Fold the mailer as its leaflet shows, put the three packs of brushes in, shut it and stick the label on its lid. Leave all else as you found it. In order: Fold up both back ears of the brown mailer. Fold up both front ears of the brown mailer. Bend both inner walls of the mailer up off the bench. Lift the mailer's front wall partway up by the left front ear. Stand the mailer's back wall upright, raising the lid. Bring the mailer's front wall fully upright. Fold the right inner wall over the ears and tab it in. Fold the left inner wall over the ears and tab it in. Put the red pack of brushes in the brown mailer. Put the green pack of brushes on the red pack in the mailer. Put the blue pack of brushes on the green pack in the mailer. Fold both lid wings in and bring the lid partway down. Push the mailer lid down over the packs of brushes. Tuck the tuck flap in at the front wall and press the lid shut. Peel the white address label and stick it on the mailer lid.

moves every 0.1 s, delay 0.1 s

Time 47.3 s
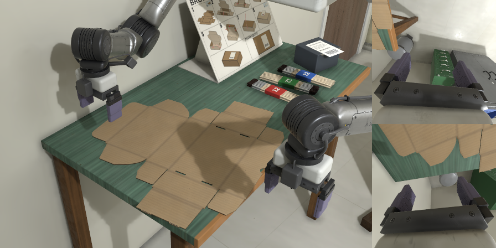C535 R446653483500600500577500437094e464635557 L553653405500600500577500437094e627614439

hold
R500498500 L500498500
R500495500e500495500 L500495500e500495500
R500489500e500489500 L500489500e500489500
R500484500e500483500 L500484499e500483500
R500479500e500480500 L500479499e500480500
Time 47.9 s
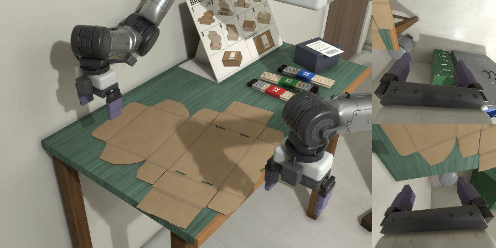C535 R446651483500600500577500437094e464633557 L553651405500600500577500437094e627612439

R500475500e499478499 L500475500e500477499
R500474499e499477498 L500474500e500477499
R500477499e500478499 L500477500e500478500
R500479500e500479500 L500479500e500479500
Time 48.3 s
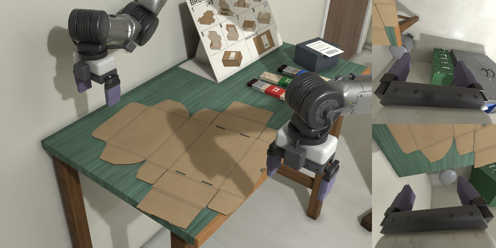C535 R446641483500600500577500437094e464624557 L553641405500600500577500437094e627603439

R500480501e500480500 L500480500e500480500
R500480500e500480500 L500480500e500480500
R500479500e500479500 L500479500e500480500
R500480500e500479500 L500480500e500479500
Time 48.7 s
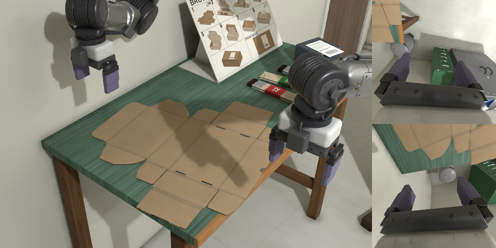C535 R446632483500600500577500437094e464615557 L553632405500600500577500437094e627594439

R500479500e500479500 L500480500e500479500
R500480500e500479500 L500480500e500479500
R500479500e500479500 L500479500e500479500
R500479500e500479500 L500478500e500479500
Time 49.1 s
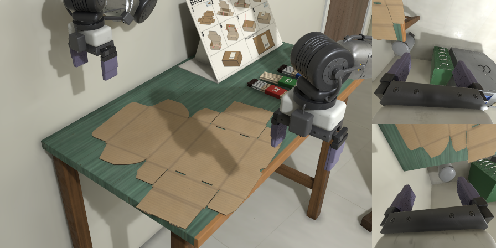C535 R446623483500600500577500437094e464606557 L553623405500600500577500437094e627585439

R500479500e500479500 L500479500e500479500
R500479500e500479500 L500479500e500479500
R500480500e500479500 L500480500e500480500
R500480500e500480500 L500480500e500480500
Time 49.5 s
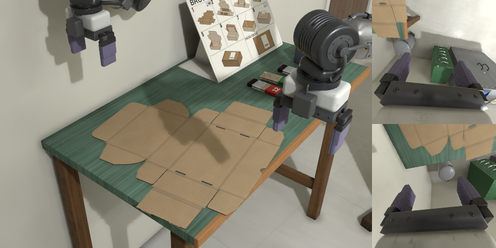C535 R446615483500600500577500437094e464597557 L553615405500600500577500437094e627576439

R500481500e500480500 L500481500e500480500
R500480500e500480500 L500480500e500479500
R500480500e501480500 L500480500e500480500
R500483500e501480501 L500483500e500481501
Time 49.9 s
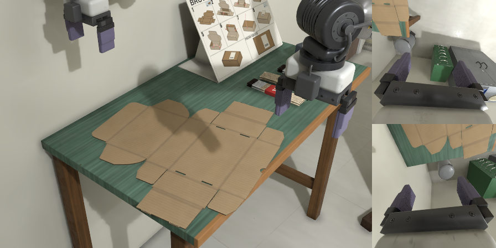C535 R446606483500600500577500437094e464589557 L553606405500600500577500437094e627568439

R500488500e501483502 L500488500e500483502
R500493500e501490501 L500493500
R500498500
hold
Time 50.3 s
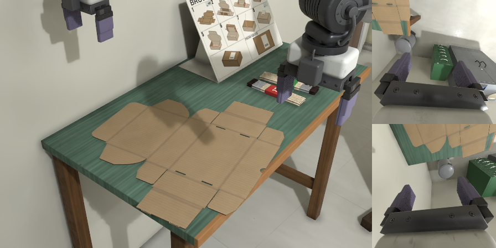C535 R446600483500600500577500437094e464582557 L553600405500600500577500437094e626561439

hold
hold
R500499500
R501500501
R503504501
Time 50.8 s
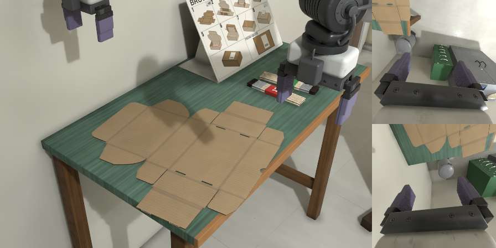C535 R446600483500600500577500437094e464582557 L553600405500600500577500437094e626561439

R508511503
R515519505501499500500e513512507
R521527509e519518511
R527533511500499501500e524522515
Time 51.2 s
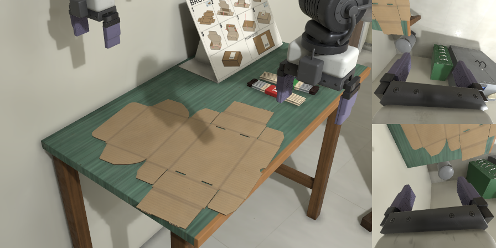C535 R449604484500600501578500437094e467585559 L552600405500600500577500437094e626561439

R532537515500499501500e529524519
R538540518501498500500e534525522
R542541521e539525526
R546540525500499500500e543524529
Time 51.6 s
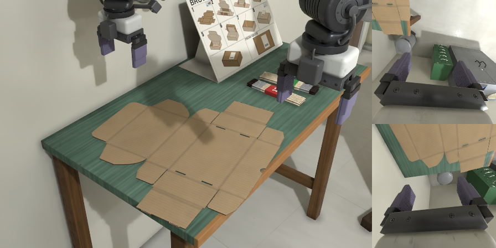C535 R464622491499600502579501439094e479595566 L553600405500600500577500437094e626561439

R549538528e545522532
R550535530500499500500e547519534
R549530531e548514535
R549525531499500499500e549510535 L500500500
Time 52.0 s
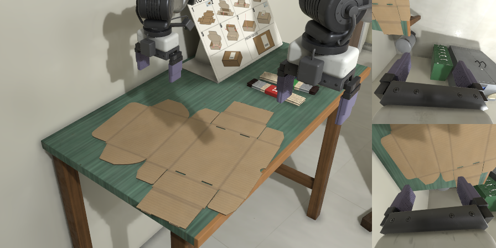C535 R482636501499600501580501439094e497604579 L553600405500600500577500437094e626561439

R546521531e547506534
R542516531500501500500e544502532
R537511528500502500500e540499529
R533508525e536497526
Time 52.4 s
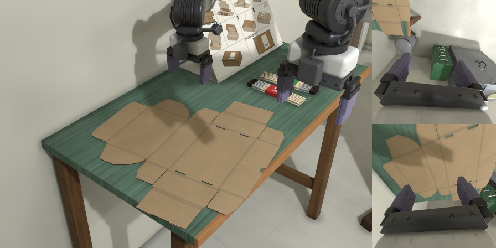C535 R504645515500600500579501439094e517607593 L553600405500600500577500437094e627561439

R527506521500501500500e530496522
R521503517500501500500e524495517
R515502513e518496513
R509501508500501500500
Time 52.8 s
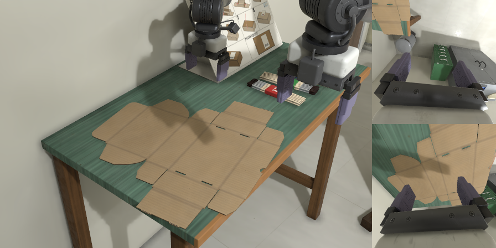C535 R515647524500600500578500437094e531605603 L553600405500600500577500437094e627561439

R504500503
hold
R500500500
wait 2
L500502501
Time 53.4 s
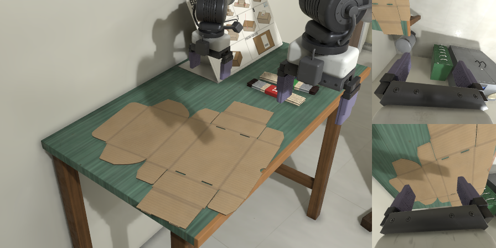C535 R516647525500600500577500437094e533604605 L553600405500600500577500437094e627561439

L502509505499499499500
L504522513498499497500
L507536522497499495500
L509548531496499493500
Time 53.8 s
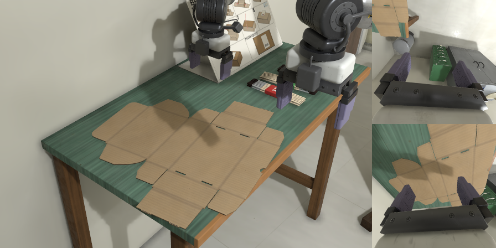C535 R516647525500600500577500437094e533604605 L553604407502600499578498438094e627563440

L513556541496499493500
L516561553495499494500e514522523
L520564564495500495500e518523526
L523564575496501497500e520523530
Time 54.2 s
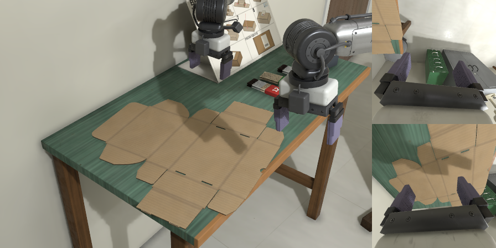C535 R516647525500600500577500437094e533604605 L560630427512599491578485439094e632572448

L525560585498502499500e522523534
L527551593499503502500e524520537
L528542598501503504500e525518537
L528531600504502506500e526514537
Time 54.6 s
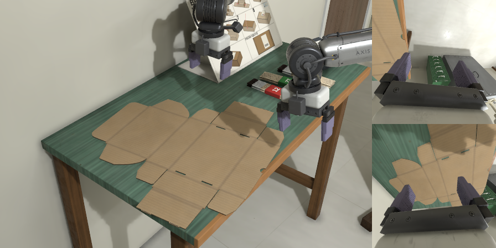C535 R516647525500600500577500437094e533604605 L571654463512598488576483437094e641581462

L527520598506501507500e525510536
L524509591507501507500e523506533
L522502582507500507500e520504530
L518497571507499507500e517502525
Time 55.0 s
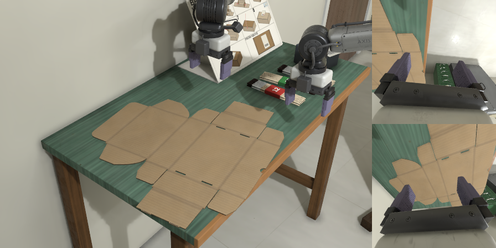C535 R516647525500600500577500437094e533604605 L582661503502600496576495435094e651586477

L514494556507499506500e514500520
L509493539505499504500e510500514
L505496522503499502500
L502498508
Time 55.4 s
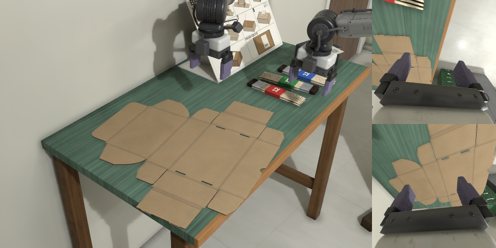C535 R516648525500600500577500437094e533604605 L588659525495600504577506437094e658586486

hold
L500500499
hold
hold
B501500496
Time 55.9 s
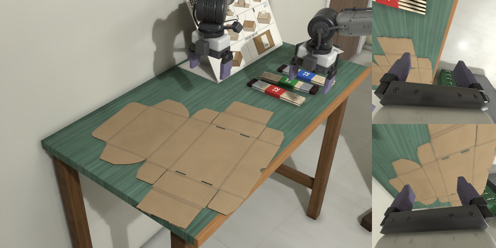C535 R516647525500600500577500437094e533604605 L588659526495600504577507437094e658586487

B504500490
B507500482
B510500474
B513500467
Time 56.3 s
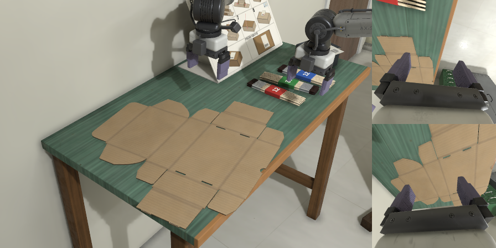C535 R514648526500600500575500434094e534604605 L585659524495600504575507434094e655586483

B516501460
B519502454
B521502447
B524503442
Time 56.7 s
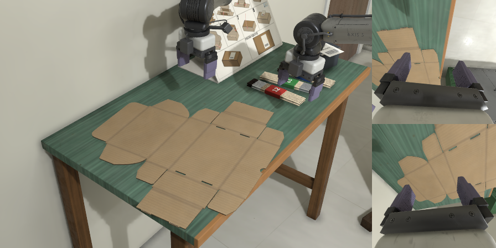C535 R506648527500600500566500425094e535604603 L576659516495600505566507425094e642586469

B527505436
B530507431
B532509426
B534512423
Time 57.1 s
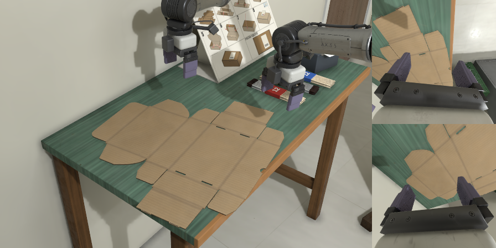C535 R494647529500600500551500414094e537604599 L561659505496600506551507414094e617586447

B536514419
L500500499 B536516417
B536520415
B535523414
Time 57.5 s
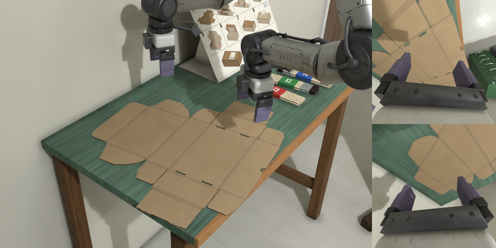C535 R482647532500600500532500405094e539604590 L543659494497600506532507405094e582586424

B535525414
B533526414
B530528414
B528530415
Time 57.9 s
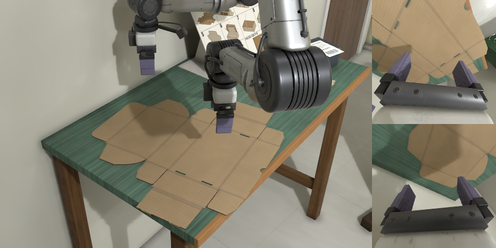C535 R471647535500600500504500400094e542604577 L519659481499600507504507400094e542586405

B525530418
B522530420
B518529424
B516528428
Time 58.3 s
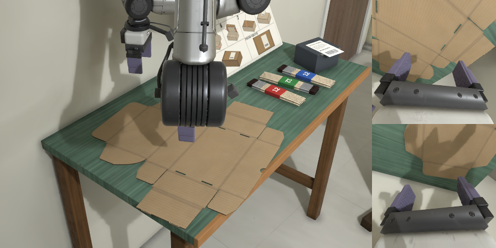C535 R466647536500600500480500402094e545604560 L500659473501600507480507402094e503586394

B513527433
B511525438
B509522443
B506519449
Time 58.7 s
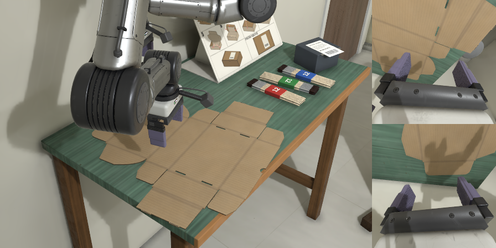C535 R466648537500600500461500408094e547604545 L487659469503600506462507408094e472586390

B504517456
B503514463
B502511470
B502508477
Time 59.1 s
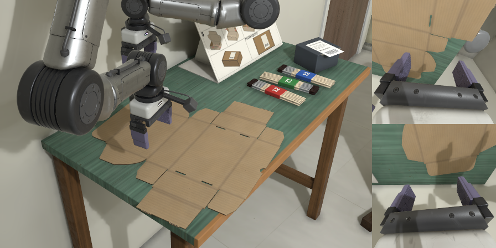C535 R466647538500600500450500413094e548604535 L479659467503600506450507413094e454586391

B501506484
B500503492
hold
hold
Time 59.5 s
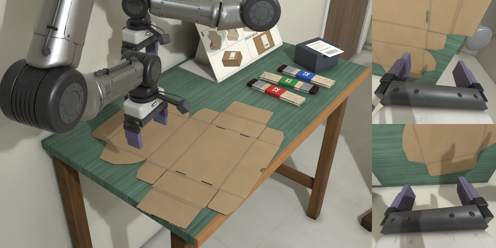C535 R467648538500600500447500415094e549604531 L477659467504600506447507416094e447586392

hold
hold
hold
hold
R500500500501500502500e503501508
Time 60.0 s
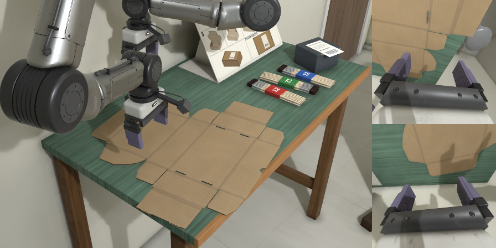C535 R467647538500600500447500415094e549604531 L477659467504600506447507415094e447586392

R500501499502499504500e507501517
R502502498503498505500e510501525
R504502496503498506500e512500531
R509504494503498506500e514498538
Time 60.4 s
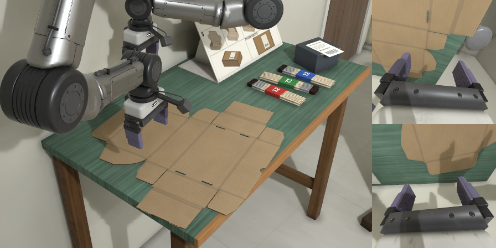C535 R467648538495600503448500415094e551605537 L477659467504600506447507415094e447586392

R515506493502497506500e516495544
R522509493500497505500e517492548
R530511492499498504500e518489550
R538513493497498502500e518486551
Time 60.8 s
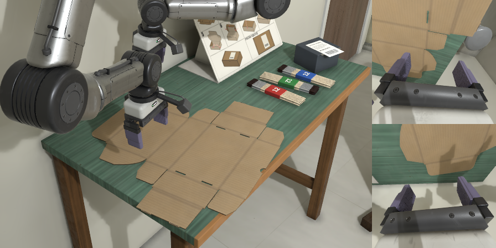C535 R473650535487599506451499413094e558603555 L477659467504600506447507415094e447586392

R545513494496498500500e517482550
R550513497495499498500e516479548
R552511500495501496500e515478544
R553509503495502494500e513478539
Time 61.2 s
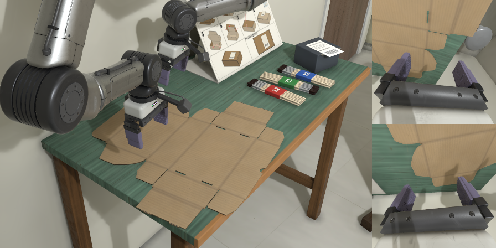C535 R491656532486599501453494412094e565596575 L477659467504600506447507415094e447586392

R549507504496502494500e511478533
R542504504496502495500e509481527
R532502504497502495500e506485519
R521501503e503491512
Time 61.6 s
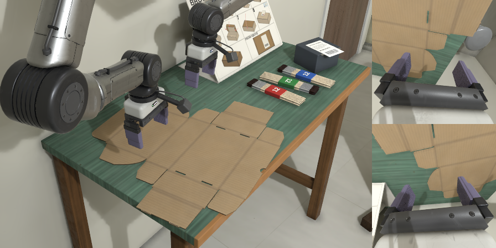C535 R512659533493600495450493414094e570587589 L477659467504600506447507415094e447586392

R509501501
R503501500500500499500
R500500500
hold
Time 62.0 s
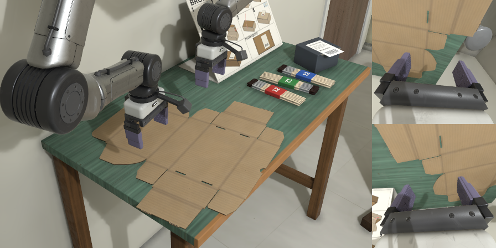C535 R517659534496600494449493414094e572584593 L477659467504600506447507415094e447586392

R499500500500500500460 L500500500500500500460
R500509500500500500460 L500509499500500500460
R500524500500500500460 L499524497500499500460
R500531500 L498531496
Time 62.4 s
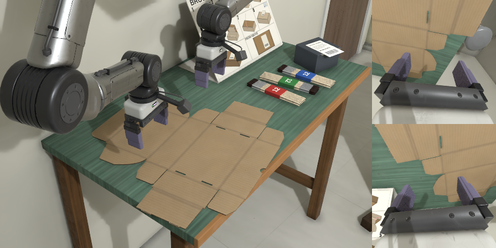C535 R517659534496600494449493414094e571585592 L477659467504600506447507415094e447586393

R500529500500500500460 L498529495500499500460
R500520500500500500463 L499520497500499500460
R500510500 L500510499500499500468
R500503500 L500504500
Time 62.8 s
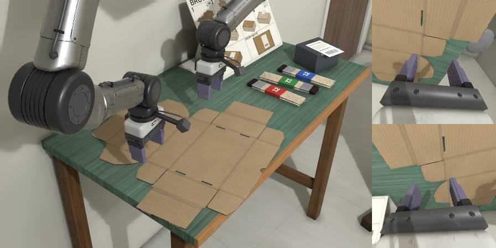C535 R517672534497600494449493414059e569588589 L476672465503600506448507415063e449588394

R500501500
hold
R500500500
hold
hold
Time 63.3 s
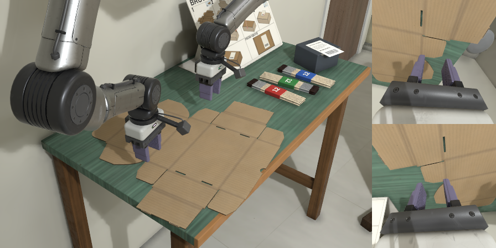C535 R517673534497600494449493414040e569588588 L476673465503600506449507414040e449589395

R503523511 L496523493
R506544519500499500500e491504500 L492544488500499500500e500506509
R505544516e489506497 L493543491
R502529506 L497529498
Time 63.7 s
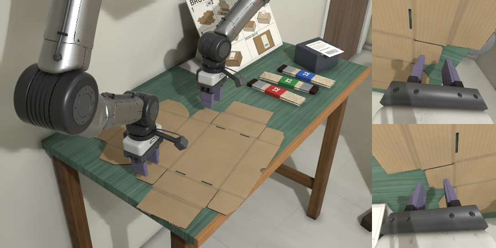C535 R519684539497600494450494414040e568589588 L474684462503600506449507414040e450590396

R500518499 L501519500
R500512498 L502512501
R497506497 L501506504
R496503495 L502502506
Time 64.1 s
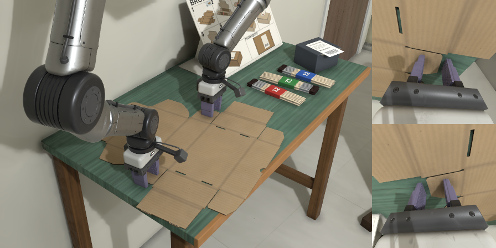C535 R519691539497600494450494414041e565592585 L474691462503600506449506414040e451593401

R495503493 L504502508
R494502491 L504502509
R495500492 L503500506
R496497493 L503496506
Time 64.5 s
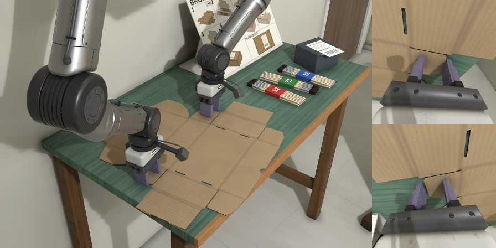C535 R518691537497600495449494414042e564592584 L475691464503600505449506414040e452593402

R498492496 L502492504
R497488495 L503488505
R496486494498500501500 L504486506502500499500
R495484492497500502500 L505484508503500498500
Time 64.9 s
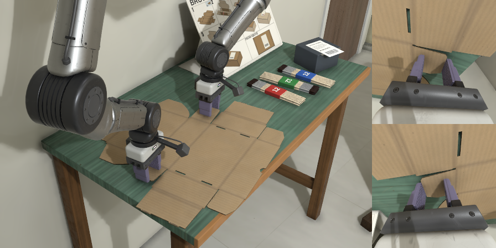C535 R517689537497600495449495414042e565592584 L475689465503600505449506414042e452593401

R495484490495500503500 L506484510505500497500
R494484488493500504500 L507484511507500496500
R493485487491500505500 L507485513509500495500
R493486488489500506500e502494511 L507486512511500494500
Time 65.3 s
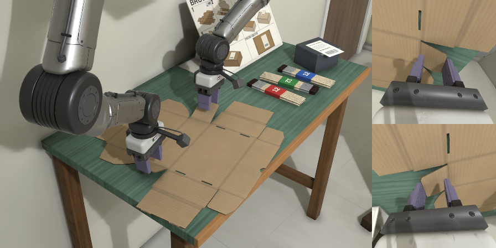C535 R516682535494599490450488414043e567590587 L476682467506599510450512414043e451591398

R498487495486500508500e505488518 L503487505514500492500
R503491504484500510500e507482524 L498491495516500490500
R508504514486500509500e505483522 L492504486514500492500
R510517518489500506500e498489515 L489516482511500494500
